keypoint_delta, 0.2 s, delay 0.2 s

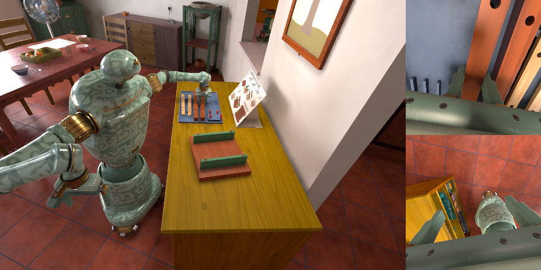R -333 620 372, 0 100 0, -100 0 -5, 110. L 49 817 1354, 0 100 1, -100 0 0, 29. Base. Camera 851, 4 64 77, 100 -6 0

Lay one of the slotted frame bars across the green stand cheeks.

R500500500 L510442472528500501469500501
